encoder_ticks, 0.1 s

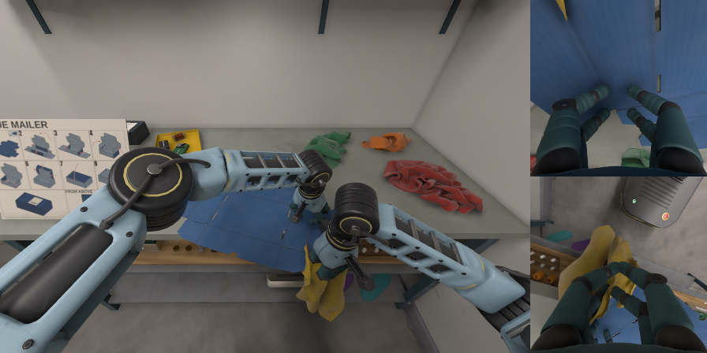R joints 45 43 -50 131 -114 112 140, 356 -143 858, 4 1 -100, -37 93 -1, 0, tips 19 -4 131, 19 6 133, -19 -5 127, -19 -19 134. L joints 99 -12 -115 58 -77 60 124, 531 -133 843, 23 -14 -96, 57 82 1, 23, tips 19 19 131, 19 -20 131, -19 -20 132, -19 20 131. Torso joints 620. Base. Camera 137 1 1329, 76 0 -65, 0 -100 0
2556,2538,1474,3541,749,3324,3636,0,19,-4,131,19,6,133,-19,-5,127,-19,-19,134,3174,1907,738,2707,1173,2726,3457,23,19,19,131,19,-20,131,-19,-20,132,-19,20,131,620,0,0,2048

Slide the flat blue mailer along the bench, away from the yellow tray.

2567,2537,1470,3537,760,3325,3647,0,19,20,117,19,-31,106,-19,-30,108,-19,24,108,3164,1909,733,2708,1168,2710,3455,27,18,22,133,19,-20,132,-19,-21,131,-19,21,131,620,0,0,2048
